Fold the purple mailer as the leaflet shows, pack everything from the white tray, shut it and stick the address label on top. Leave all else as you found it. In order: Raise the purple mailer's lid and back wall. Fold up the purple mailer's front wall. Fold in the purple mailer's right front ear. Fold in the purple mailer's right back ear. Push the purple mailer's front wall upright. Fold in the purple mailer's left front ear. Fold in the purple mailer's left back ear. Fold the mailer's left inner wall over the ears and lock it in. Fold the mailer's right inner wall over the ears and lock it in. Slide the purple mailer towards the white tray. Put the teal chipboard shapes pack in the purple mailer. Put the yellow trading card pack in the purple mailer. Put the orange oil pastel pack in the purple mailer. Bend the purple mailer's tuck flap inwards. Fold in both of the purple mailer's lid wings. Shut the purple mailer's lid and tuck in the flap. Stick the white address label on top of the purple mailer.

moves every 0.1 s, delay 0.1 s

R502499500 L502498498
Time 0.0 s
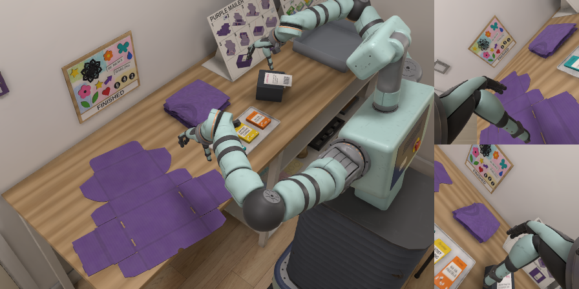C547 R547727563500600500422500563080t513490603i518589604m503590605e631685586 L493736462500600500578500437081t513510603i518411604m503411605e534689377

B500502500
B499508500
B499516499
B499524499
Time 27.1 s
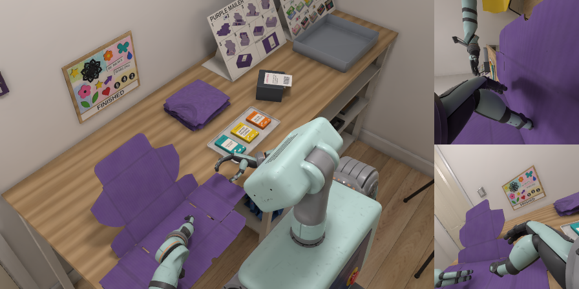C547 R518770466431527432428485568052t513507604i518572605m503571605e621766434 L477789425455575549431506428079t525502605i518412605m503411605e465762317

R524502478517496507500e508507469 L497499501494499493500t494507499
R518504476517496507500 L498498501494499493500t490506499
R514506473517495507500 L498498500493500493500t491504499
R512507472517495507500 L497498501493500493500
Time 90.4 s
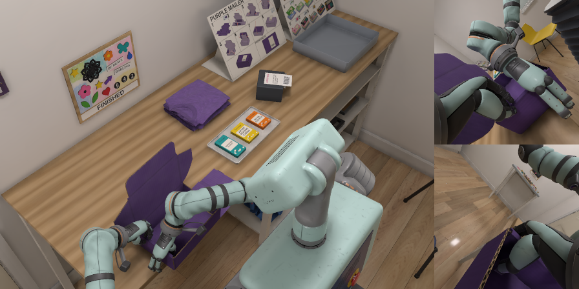C547 R470786398500600500436500423046t513510604i517569605m504569605e548754446 L456773408514597519441523423007t513470604i518451606m503450607e452750316

R503451503 L505481503497499503500m500501499
R512457511499501502500 L510486503495499505500m501508495
R525476525497503504500 L512493505494500506500m501509495
R533492537495504506500 L512498507493500507500
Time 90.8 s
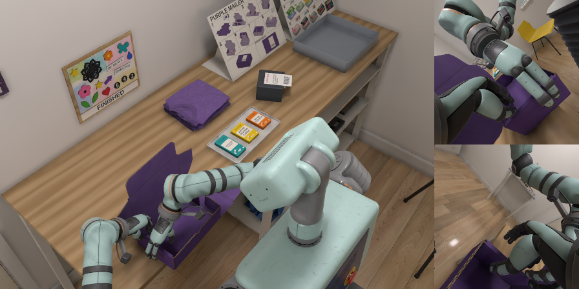C547 R472769402498600499435498424053t513507604i518572606m504572605e551748456 L458767410508599513441516421008t513470604i518451606m503448608e448745319

R535497542495505506500e553512519 L512499508492500507500
R534499543495505506500e555511514 L512500508492500507500m500501499
R534499542495505506500e556507512 L512500507493500507500
R534499541495505506500e555504509 L511500506493500507500
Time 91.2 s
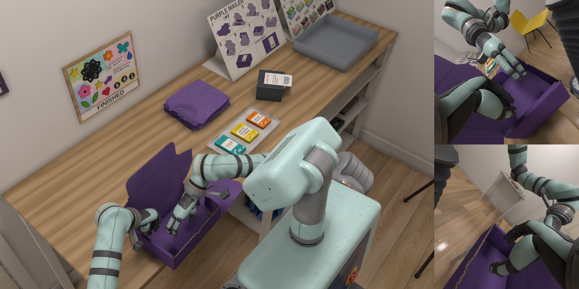C547 R487767420488599492430486430053t513507604i518572606m504572605e575752463 L462768413498600501440500420006t513470604i518451606m504451605e446741326

R534498541495505506500e554502505 L511499506493500507500
R534499541495506506500e552500501 L512500508493500507500
R534499541495506506500e550498497 L513502509494500506500
R535501540495505506500e547498492 L514504512496500504500
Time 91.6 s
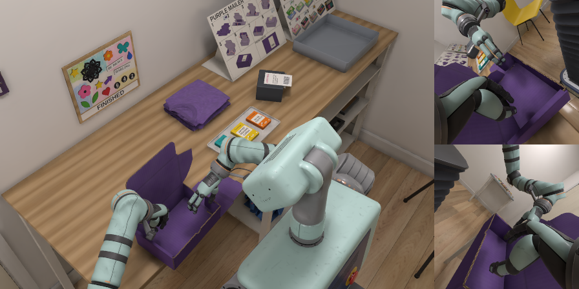C547 R501766438477596486427473437053t513507604i518572606m504572605e598752464 L467768416487599491441485421006t513470604i518451606m504451605e446737334

R535505537495505507500e545501487 L515507516498500502500
R536513531495506508500e543506479 L514513516
R537523524494508508500e540512468 L510520511
R538529520494508508500e535514462 L505523505
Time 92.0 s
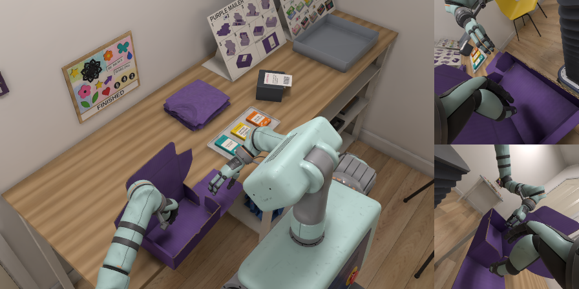C547 R516770453465592480426460446053t513507604i518572606m504572605e618754454 L473773423485598487441481421006t513470604i518451606m504451605e450740342

R539532518494508509500 L503526501
R539533517494508509500 L502526501
R539533518493508509500 L500522500
R537534517493507508500 L500516500
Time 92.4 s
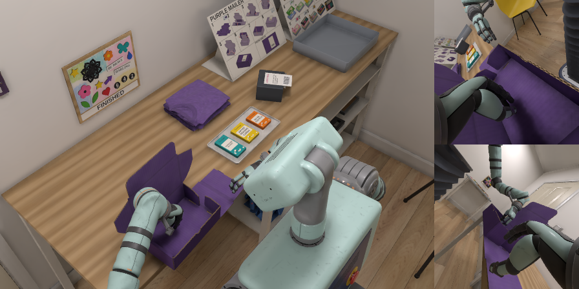C547 R533783461450583477427445460053t513507604i518572606m504572605e629759438 L474785424485598488441481422006t513470604i518451606m504451605e454746342

R532537516495506507500 L500511499
R524541514497504505500 L500509499
R512547510 L500509499
R504540505 L500507499
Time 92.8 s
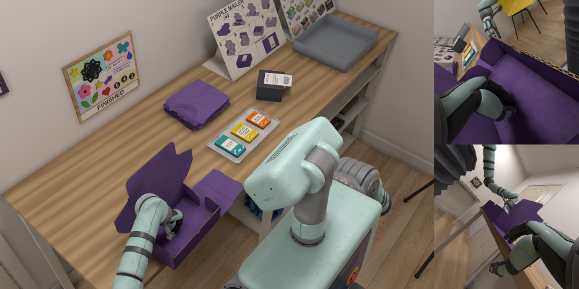C547 R545800469440576475430435470053t513507604i518572606m504572605e625763434 L474790425485598488441481421006t513470604i518451606m504451605e456748341

R501520501500501499500 Li500499500
L499504497
Li500497501
Li500496501
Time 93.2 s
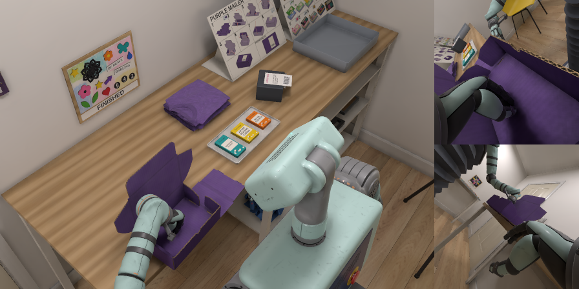C547 R545809470440576475430435470053t513507604i518572606m504572605e623765434 L474791425485598488441482421004t513470604i517454604m504452605e456748341

Li500496502
Li501495502
hold
R500498498 Li501494502
hold
Li501493502
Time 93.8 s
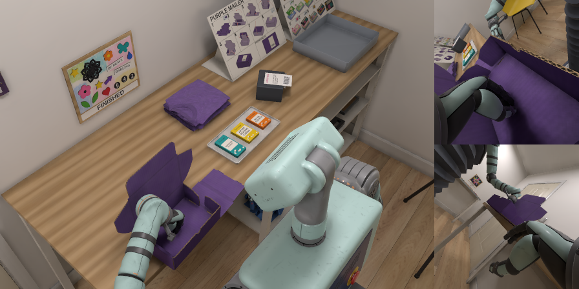C547 R545809469440576475430435470053t513507604i518572606m504572605e623765434 L474791425485598488441482421005t513470604i518454605m504452605e456748341

hold
L500503497
L506497499499499496500i500492502
L515491502498499491500
L524491506498499487500i500494502e508503511
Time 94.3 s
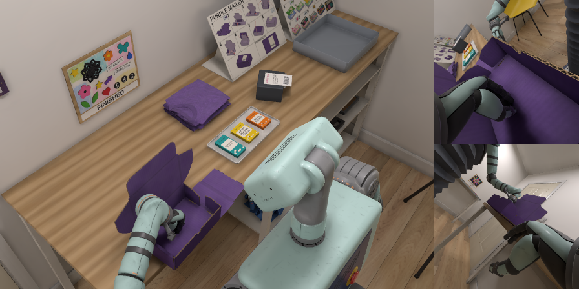C547 R545809469440576475430435470053t513507604i518572606m504572605e623765433 L477790426492599487441484421008t513470604i518447606m504452605e456748343

L529496508497499485500i500503499e512507512
L531499509497498483500i500505499
R500498499 L531500508498498483500
L526500504498499486500i500503499
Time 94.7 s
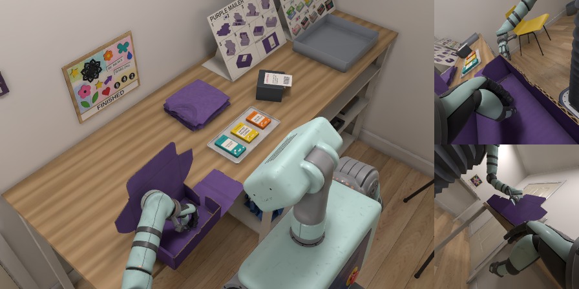C547 R545808470440576475430435470053t513507604i518572606m504572605e623765433 L491789430516597483440496420006t513470604i518450606m504452605e462751348

L521500500499499491500
L517500495500499495500
L514499492
L511498491
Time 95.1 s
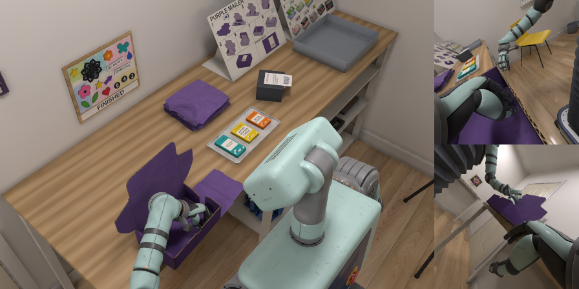C547 R545808469440576475430435470053t513507604i518572606m504572605e623765433 L499789429525595482441500419006t513470604i518452605m504452605e464754347

L508498492
L496497498500500502500
L482495503501501505500
L474495499502501510500
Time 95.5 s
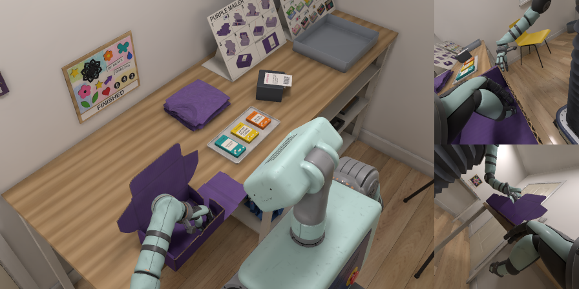C547 R545808469440576475430435470053t513507604i518572606m504572605e623765433 L498789428521596482440499420006t513470604i518452605m504452605e463753347

L472496492502501515500
L472497488503501517500
L472497487503501517500
L475499488502501516500e492496489
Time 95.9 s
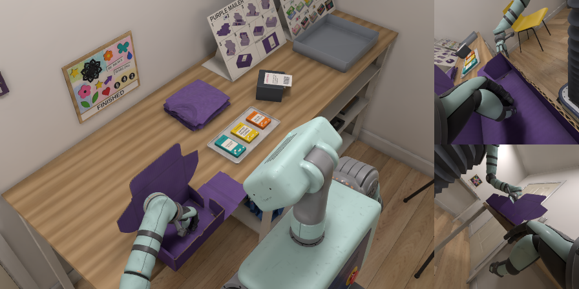C547 R545808469440576475430435470053t513507604i518572606m504572605e623765433 L484788424498599486441487420006t513470604i518452605m504452605e457749342

L478502490502501514500e496499490
L487507494501501508500
L496512497
L500509498
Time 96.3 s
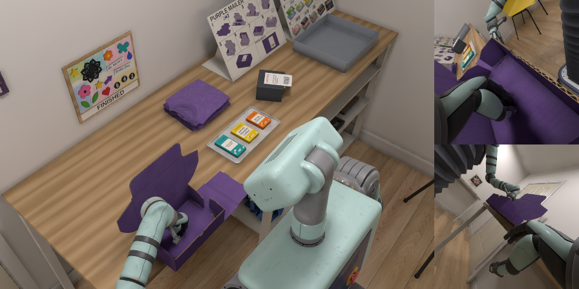C547 R545808469440576475430435470053t513507604i518572606m504572605e623765434 L478791422485598488442481421005t513470604i518453604m504452605e456750339

hold
Li500497501
Li500497502
R498498499 Li500496502m500499501
R489498499500501499500
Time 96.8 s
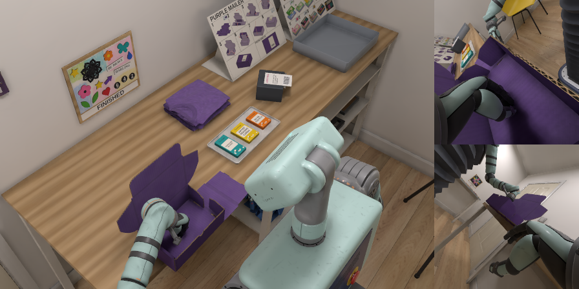C547 R545808470440576475430435470053t513507604i518572606m504572605e623765434 L478791422485598488442481421004t513470604i517454604m504452605e456750339

R480497498500503499500 Li500495502
R481486496499501501500 Li501493503
R487473494499498503500 Li501490503
R492467493499496504500m500502500 Li501487504m499495502
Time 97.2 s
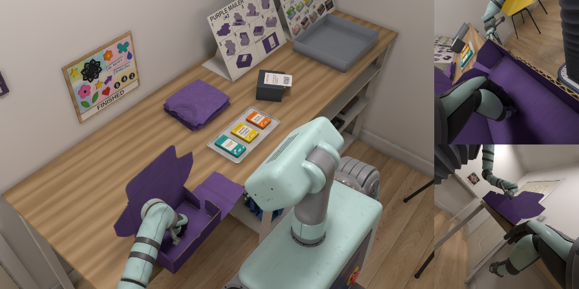C547 R539804469439575475430434473052t513507604i518572606m503571605e622765434 L478791421485598488442481421001t513470604i517458603m504455604e456750339

R493467493499496504500m500502500 Li501486504
R492468492498495505500 Li501485504m499495502
R491470490498494505500 Li501485504m500495502
R488471488498493505500 Li501484503m500495502
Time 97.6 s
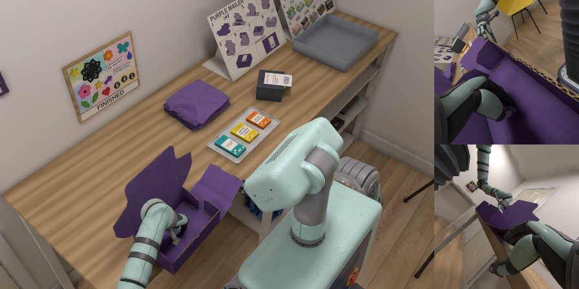C547 R535791465436570469437429469053t513506604i518572606m503572605e623763436 L478791421485598488442481421003t512470604i517456604m503453604e456750339

R486472487497493506500 Li502483503
R484474484497493505500
R483477482498493504500m500502500 Li502483504
R482480481498494503500 Lm500495502
